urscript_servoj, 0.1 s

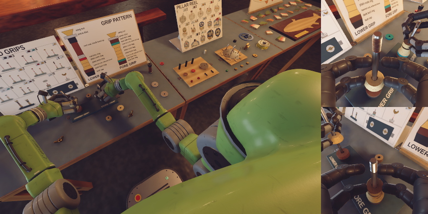R joints -6 -9 63 50 64 -72 59, 654 14 884, 56 67 -50, 77 -64 0, 14, tips 18 -21 129, 18 10 127, -18 19 130, -18 -19 130. L joints 14 -9 71 41 80 -90 53, 654 142 906, 56 -66 -50, -76 -65 1, 11, tips 18 17 128, 18 -10 127, -18 -23 130, -18 23 131. Torso joints 621. Base. Camera 93 -35 1454, 46 -27 -85, -51 -86 0
servoj([-0.1020, -0.1640, 1.1023, 0.8774, 1.1119, -1.2558, 1.0321]) # right
rq_move(226) # right
set_thumb([0.018, -0.021, 0.129]) # right
set_index([0.018, 0.010, 0.127]) # right
set_middle([-0.018, 0.019, 0.130]) # right
set_ring([-0.018, -0.019, 0.130]) # right
servoj([0.2499, -0.1509, 1.2410, 0.7234, 1.3982, -1.5757, 0.9190]) # left
rq_move(233) # left
set_thumb([0.018, 0.017, 0.128]) # left
set_index([0.018, -0.010, 0.127]) # left
set_middle([-0.018, -0.023, 0.130]) # left
set_ring([-0.018, 0.023, 0.131]) # left
set_torso([0.621])
set_base([0.000, 0.000, 0.0000])

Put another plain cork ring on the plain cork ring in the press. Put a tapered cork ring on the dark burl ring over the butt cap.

servoj([-0.1025, -0.1642, 1.0970, 0.8760, 1.1108, -1.2487, 1.0254]) # right
rq_move(225) # right
set_middle([-0.018, 0.010, 0.127]) # right
set_ring([-0.018, -0.010, 0.127]) # right
servoj([0.2497, -0.1483, 1.1745, 0.7148, 1.3897, -1.5178, 0.8365]) # left
set_thumb([0.018, 0.016, 0.128]) # left
set_middle([-0.018, -0.013, 0.126]) # left
set_ring([-0.018, 0.013, 0.127]) # left
set_base([0.000, 0.000, -0.0001])
